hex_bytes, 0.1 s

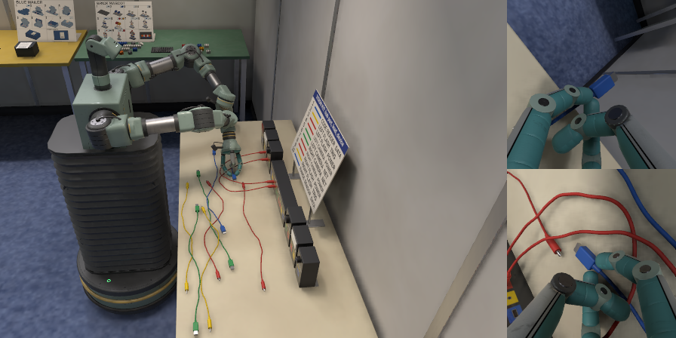R -45 1110 1432, 15 73 -67, -16 68 71, 22, tips 0 28 103, 13 7 146, -13 6 146. L -120 1085 1908, -10 73 67, -11 -68 72, 13, tips 0 -28 102, 6 -3 144, -7 -4 144. Base. Camera 1127, 2 60 80, 100 -4 0

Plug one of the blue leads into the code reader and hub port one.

800800800800800800D3E8008008008128088047FF81080F800800800800800800EF9800800800800800800800800800800800800
